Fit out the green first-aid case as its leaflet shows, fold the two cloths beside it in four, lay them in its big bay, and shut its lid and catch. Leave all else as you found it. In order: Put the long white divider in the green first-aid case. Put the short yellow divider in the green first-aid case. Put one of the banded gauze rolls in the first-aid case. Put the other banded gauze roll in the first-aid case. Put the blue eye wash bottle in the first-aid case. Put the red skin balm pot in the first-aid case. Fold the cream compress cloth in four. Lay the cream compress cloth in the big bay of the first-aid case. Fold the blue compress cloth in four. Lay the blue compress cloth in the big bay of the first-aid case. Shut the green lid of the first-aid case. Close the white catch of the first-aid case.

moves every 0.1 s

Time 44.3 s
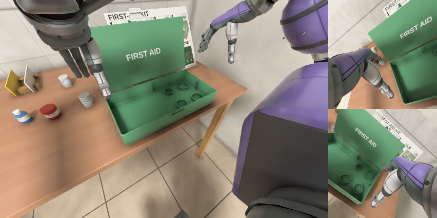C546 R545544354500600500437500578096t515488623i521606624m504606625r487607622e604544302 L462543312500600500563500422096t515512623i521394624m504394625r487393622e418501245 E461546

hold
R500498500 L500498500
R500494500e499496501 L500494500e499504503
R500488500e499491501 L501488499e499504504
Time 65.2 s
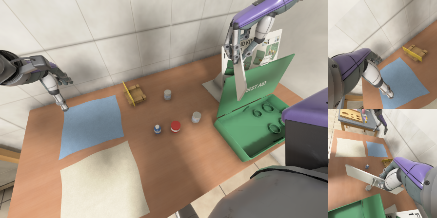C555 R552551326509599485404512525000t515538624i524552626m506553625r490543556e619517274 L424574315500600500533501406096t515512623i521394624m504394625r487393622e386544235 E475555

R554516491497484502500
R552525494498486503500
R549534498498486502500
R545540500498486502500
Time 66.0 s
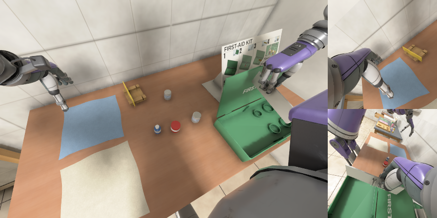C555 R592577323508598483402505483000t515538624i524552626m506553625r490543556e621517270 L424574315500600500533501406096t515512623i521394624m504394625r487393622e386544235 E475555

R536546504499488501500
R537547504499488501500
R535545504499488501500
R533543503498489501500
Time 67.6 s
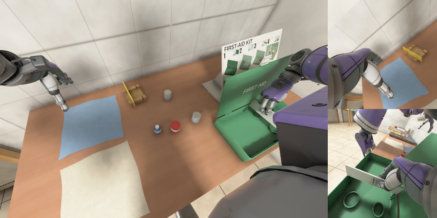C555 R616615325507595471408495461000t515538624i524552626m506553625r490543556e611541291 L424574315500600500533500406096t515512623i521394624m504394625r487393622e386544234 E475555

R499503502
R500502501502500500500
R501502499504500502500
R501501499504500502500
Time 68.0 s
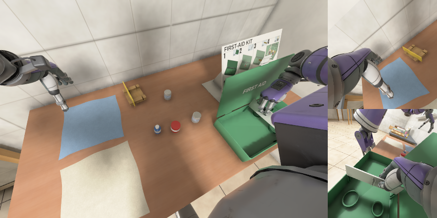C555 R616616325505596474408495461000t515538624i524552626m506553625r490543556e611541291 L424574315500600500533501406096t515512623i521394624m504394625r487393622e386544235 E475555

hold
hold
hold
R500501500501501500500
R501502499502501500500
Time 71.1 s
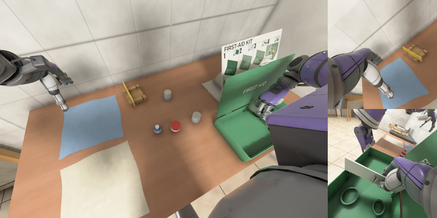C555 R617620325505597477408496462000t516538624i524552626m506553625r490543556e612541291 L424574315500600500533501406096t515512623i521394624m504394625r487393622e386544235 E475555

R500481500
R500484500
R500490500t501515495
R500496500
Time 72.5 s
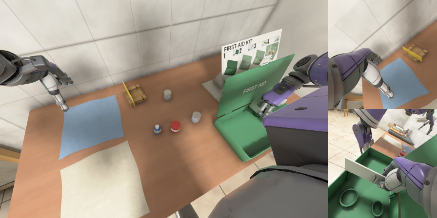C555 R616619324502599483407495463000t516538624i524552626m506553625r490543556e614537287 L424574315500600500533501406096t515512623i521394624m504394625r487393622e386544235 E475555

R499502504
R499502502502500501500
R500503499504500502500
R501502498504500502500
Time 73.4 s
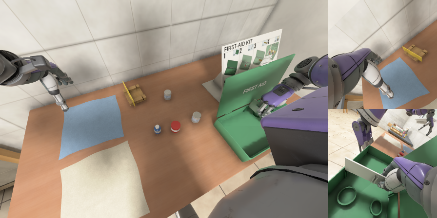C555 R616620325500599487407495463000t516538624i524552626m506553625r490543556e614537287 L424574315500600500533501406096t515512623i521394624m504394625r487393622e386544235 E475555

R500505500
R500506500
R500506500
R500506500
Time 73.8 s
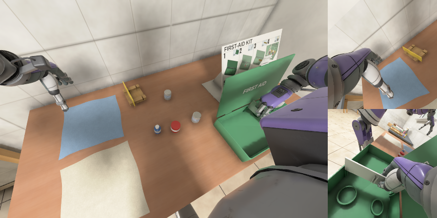C555 R616623325499599487407495463000t516538624i524552626m506553625r490543556e614539288 L424574315500600500533501406096t515512623i521394624m504394625r487393622e386544235 E475555

R500506500
R500506500
R500506500
R500506500
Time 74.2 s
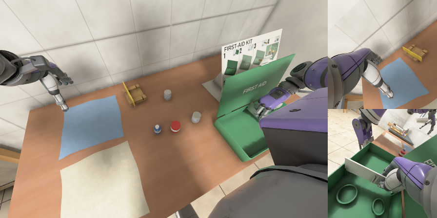C555 R616625325499599487407495463000t516538624i524552626m506553625r490543556e613541288 L424574315500600500533501406096t515512623i521394624m504394625r487393622e386544235 E475555

R500506500
R500505500
R500505499
R500506499
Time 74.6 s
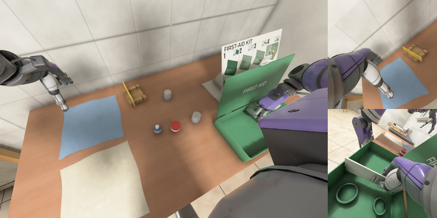C555 R616628325500599487407495463000t516538624i524552626m506553625r490543556e612542289 L424574315500600500533501406096t515512623i521394624m504394625r487393622e386544235 E475555

R500506500
R500506500
R500506500t500515495i498492497
R500506500
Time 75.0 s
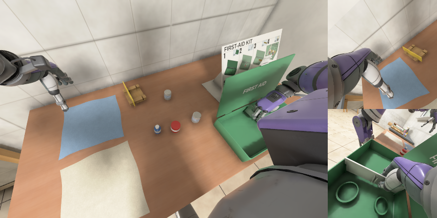C555 R616630325500599487407495463000t516538624i524552626m506553625r490543556e611544290 L424574315500600500533501406096t515512623i521394624m504394625r487393622e386544235 E475555

R500506500
R500506500
R500505500
R499505500
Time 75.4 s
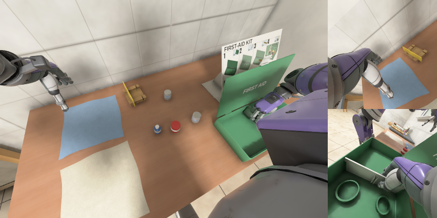C555 R616633325499599487407495463000t515538624i524552626m506553625r490543556e610546291 L424574315500600500533501406096t515512623i521394624m504394625r487393622e386544235 E475555

hold
R500500500
hold
hold
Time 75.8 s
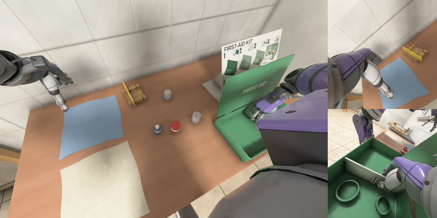C555 R616633325500599487407495463000t515538624i524552626m506553625r490543556e611546291 L424574315500600500533500406096t515512623i521394624m504394625r487393622e386544235 E475555

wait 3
Rt500511496i499494497m499496498
Rt500503499i500498499m500499499
Rt500499500i500501500m500501500
Rt500499500i499501500m500501500
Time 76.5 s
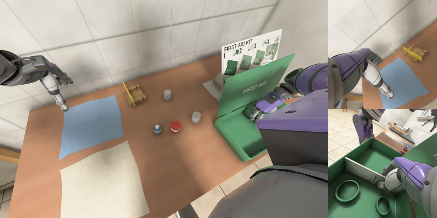C555 R616633325500599487407495463002t515537624i525553626m506554625r490543556e611546291 L424574315500600500533501406096t515512623i521394624m504394625r487393622e386544235 E475555

Rt500498500i500502500m500502500
Rt500498500i500503500m500503500
Rt500494500i499508500m500507500r500499502
Rt500492500i499512500m500509500r500498505
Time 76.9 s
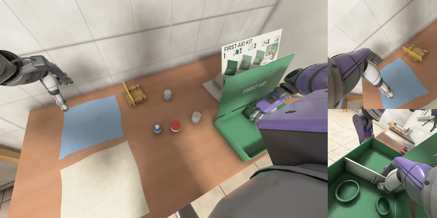C555 R616633325500599487407495463010t515533624i524558626m506559625r490542557e611546291 L424574315500600500533501406096t515512623i521394624m504394625r487393622e386544235 E475555

Rt500494500i499509500r500499506
Rt500498500r500498508
Rr500499508
Ri501500499r500499508
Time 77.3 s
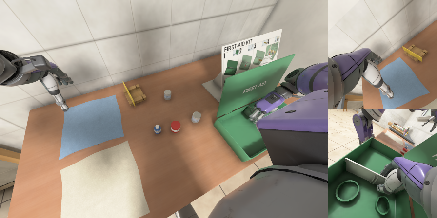C555 R616632325499599488407495463021t515529624i523565626m506564625r490540563e611546291 L424574315500600500533501406096t515512623i521394624m504394625r487393622e386544235 E475555

hold
Rr500500506
R499500500r500501506
R499487500
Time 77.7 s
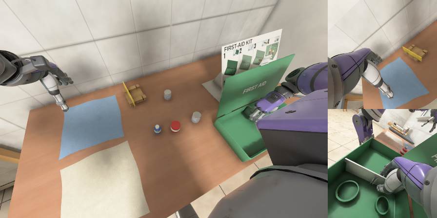C555 R616631325499599488407495463020t515529624i524565625m506564625r490540569e611546290 L424574315500600500533500406096t515512623i521394624m504394625r487393622e386544235 E475555

R499473500
R499462499r500500498
R493461498500501500500t500497500i500503500m500503500r500500496
R477470495501501501500
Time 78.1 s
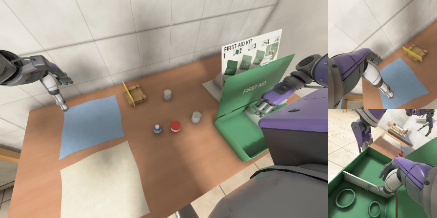C555 R614616324500599488407495464023t515528624i524566625m506566625r490540568e615534285 L424574315500600500533501406096t515512623i521394624m504394625r487393622e386544235 E475555

R460479491r500500498
R449487488501500501500
R444491487502501501500
R441494486502501502500
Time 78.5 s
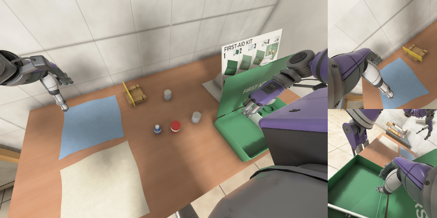C555 R592611319499600490407496464026t515526624i524568625m506567625r490540567e618523279 L424574315500600500533500406096t515512623i521394624m504394625r487393622e386544235 E475555

R440494486502501502500
R441494487502501502500
R441494487502501502500
R441494487501501502500
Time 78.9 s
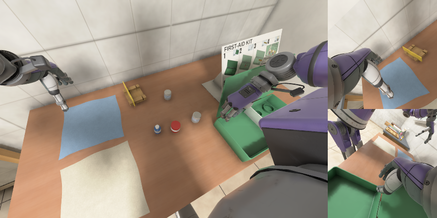C555 R567608314497600493407495465026t515526624i524568625m506567625r490540567e618520277 L424574315500600500533500406096t515512623i521394624m504394625r487393622e386544235 E475555

R441494487501501502500
R442494488502501502500
R442494489502501502500
R441494490502501502500
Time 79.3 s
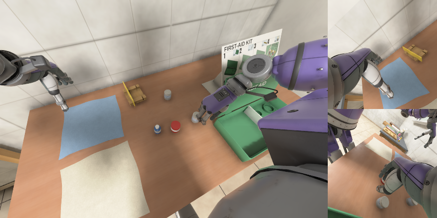C555 R542606309496600496406494466026t515526624i524568625m506567625r490540567e617525281 L424574315500600500533501406096t515512623i521394624m504394625r487393622e386544235 E475555

R441495491502501502500
R441496494502501502500
R440497497502501502500
R439498501502502502500e469544533
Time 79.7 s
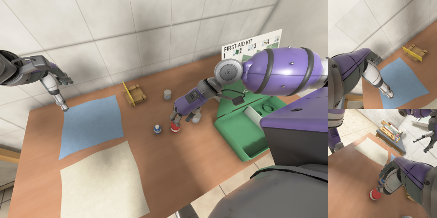C555 R516604307493600499406493466026t515526624i524568625m506567625r490540567e611542292 L424574315499600500533501406096t515512623i521394624m504394625r487393622e386544235 E475555

R439498506503501502500
R440500511504499501500
R442502516504497501500
R446505523505496500500
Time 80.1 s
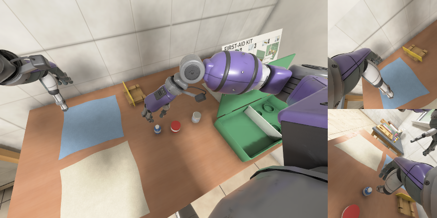C555 R491604313492600504407494464026t515526624i524568625m506567625r490540567e591558306 L424573315499600500533501406096t515512623i521394624m504394625r487393622e386544235 E475555

R451507531505496500500
R458509538505496501500
R462511544505495501500
R467513548505495501500e457503513
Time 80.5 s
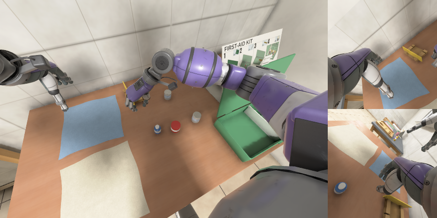C555 R475608327492599509409496458026t515526624i524568625m506567625r490540567e570565315 L424574315499600500533501406096t515512623i521394624m504394625r487393622e386544235 E475555

R470514550506496501500e457500511
R472513550506496501500
R474513547505496500500
R478511540504496500500
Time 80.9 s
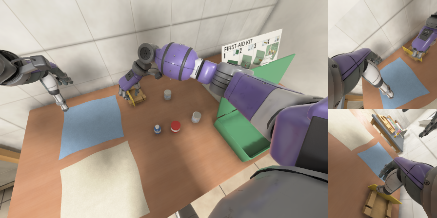C555 R462614350491598515413499452026t515526624i524568625m506567625r490540567e550565319 L424574315499600500533501406096t515512623i521394624m504394625r487393622e386544235 E475555

R484508529504497500500
R492504516503499501500
hold
hold
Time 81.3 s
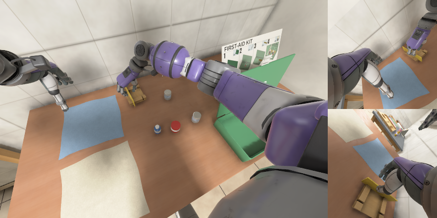C555 R458615356490598518413500450026t515526624i524568625m506567625r490540567e541564319 L424574315500600500533501406096t515512623i521394624m504394625r487393622e386544235 E475555

hold
hold
R498513503500501500500
R496525505
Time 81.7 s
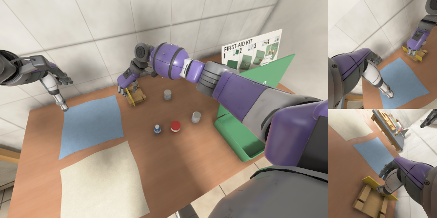C555 R458619357490598518413500451026t515526624i524568625m506567625r490540567e540564319 L424574315500600500533501406096t515512623i521394624m504394625r487393622e386544235 E475555

R495529505500501500500
R496526505500501500500
R498516503
hold
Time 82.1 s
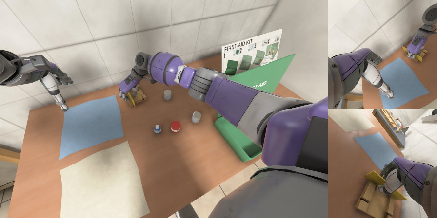C555 R457628359490598518413500451026t515526624i524568625m506567625r490540567e535567317 L424574315500600500533500406096t515512623i521394624m504394625r487393622e386544235 E475555

hold
Rt500504500i500498500m500497500
Rt500506500i500496500m500495500
Rt500506500m500495500
Rt500505500i500496500m500495500
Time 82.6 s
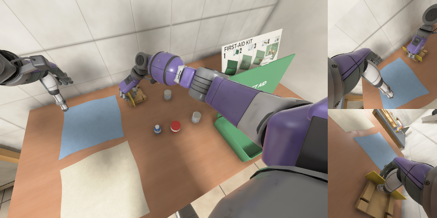C555 R457628359490598518413500451019t515530625i524565625m506564625r490540567e535567317 L424574315500600500533501406096t515512623i521394624m504394625r487393622e386544235 E475555

Rt500505500i500496500m500495500
Rt500504500i500496500m500495500
Rt500505500i500496500m500495500
Rt500505500i500496500m500495500
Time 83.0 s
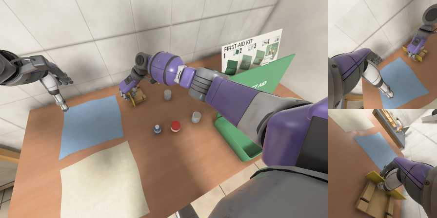C555 R457628359490598518413500451007t515536625i524560625m506557625r490540567e535567317 L424574315500600500533501406096t515512623i521394624m504394625r487393622e386544235 E475555

Rt500505500i500496500m500495500
Rt500505500i499496500m500495500
Rt500500499i499495500m500500499
Ri500495500m500500499
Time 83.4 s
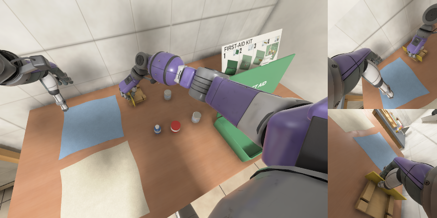C555 R456628359490598518413500451002t515539625i524555625m507555626r490540567e535567317 L424574315500600500533501406096t515512623i521394624m504394625r487393622e386544235 E475555

Ri500495500
Rt500509498i500499499m500495499r500500499
Rt501516496i498497498m499492498r500500497
Rt502521493i498495497m499491496
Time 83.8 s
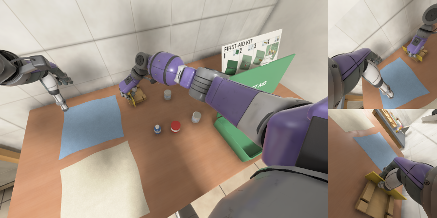C555 R457628359490598518413500451000t515539625i524554626m507554626r490540566e535567317 L424574315500600500533501406096t515512623i521394624m504394625r487393622e386544235 E475555

Rt502518494i498493497r500500497
Rm499490495r500500497
Rr500500497
Rr500500497
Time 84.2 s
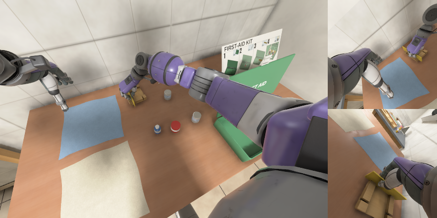C555 R457628359490598518413500451000t515540625i523554625m506554626r490540561e535567317 L424574315500600500533501406096t515512623i521394624m504394625r487393622e386544235 E475555

hold
R500498500m500490495r500501497
R500487501
R501473501
R504464500500501500500r500501498e516485509
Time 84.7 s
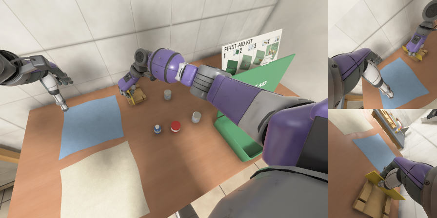C555 R457622359490598518413500451000t515540625i523555625m507554626r490541558e536566318 L424574315500600500533500406096t515512623i521394624m504394625r487393622e386544235 E475555

R508460499
R514453498500501500500
R518448497500502500500
R520444497
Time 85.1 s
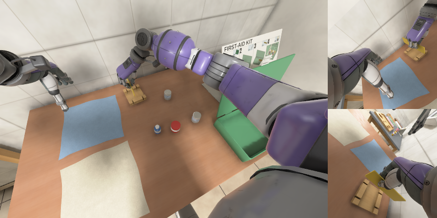C555 R461606358490598519412500453000t515540625i523555625m507554626r490542556e547559322 L424574315500600500533500406096t515512623i521394624m504394625r487393622e386544235 E475555

R520443497499502500500
R521442497e521474506
R521443497500502500500e519473505
R520443498e515474504
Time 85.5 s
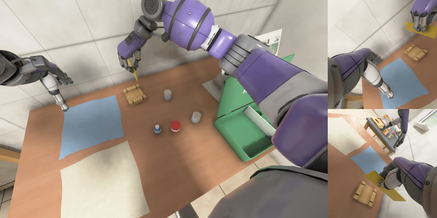C555 R471578357491598519410500456000t515540625i523555625m507554626r490542556e556549324 L424574315500600500533501406096t515512623i521394624m504394625r487393622e386544235 E475555

R520444497499501500500e512475504
R520444497499502500500e510474503
R519447497
R516455498500501500500
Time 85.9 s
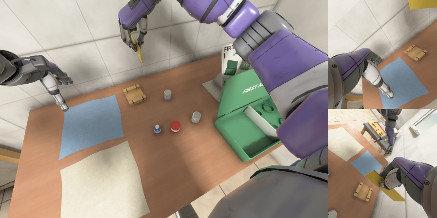C555 R478557355491598519409500458000t515540625i523555625m507554626r490542556e561538325 L424574315500600500533501406096t515512623i521394624m504394625r487393622e386544235 E475555

R511469499
R506482500500501499500
Rt501516494m499489494r500501499
R500500500500500500500
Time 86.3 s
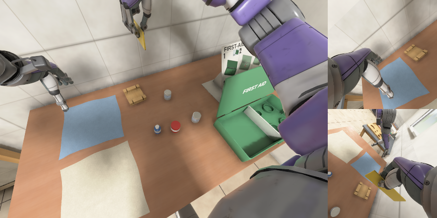C555 R483546355492598519409500459000t515540625i523555625m507554626r490542556e561534325 L424574315500600500533500406096t515512623i521394624m504394625r487393622e386544235 E475555

hold
hold
B499498497
B498493491
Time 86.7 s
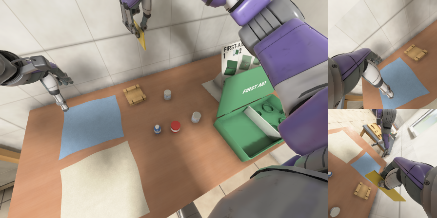C555 R483546355491598519409500459000t516540625i523555625m508554626r490543555e561534325 L424574315500600500533500406096t515512623i521394624m504394625r487393622e386544235 E475555

B497488485
B495483479
B494478474
B492474468
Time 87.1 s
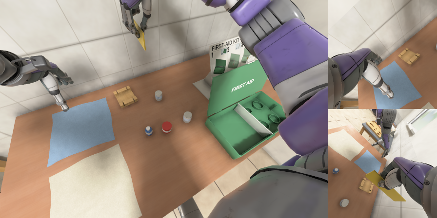C555 R483546355492598519409500459000t516540625i523555625m508554626r490543555e564534325 L424574315500600500533500406096t515512623i521394624m504394625r487393622e388544236 E475555

B491471463
B490468460
B489466457
B489464455
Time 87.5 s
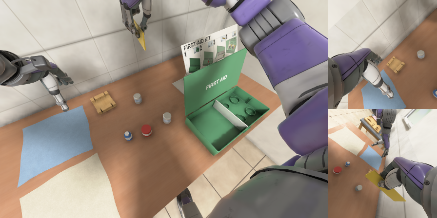C555 R482546355491598519409500459000t516540625i523555625m508554626r490543555e561534325 L424574315500600500533500406096t515512623i521394624m504394625r487393622e386544235 E475555

B488463453
B488463453
B488463453
B489463453
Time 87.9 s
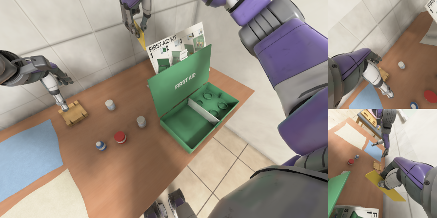C555 R482546355491598519409500459000t516540625i523555625m508554626r490543555e561534325 L424574315500600500533500406096t515512623i521394624m504394625r487393622e386544235 E475555

Rm497488493 B489465456
B490468459
B491470462
Rt502516494m500490494 B492473466
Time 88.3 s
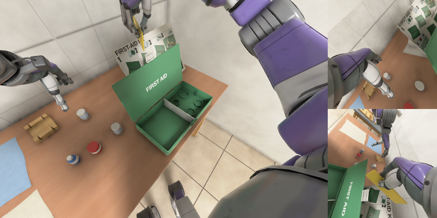C555 R482546355491598519409500459000t515540625i523555625m504553625r490543555e561534325 L424574315500600500533500406096t515512623i521394624m504394625r487393622e386544235 E475555

B493477472
B494482477
B496486482
B498491488
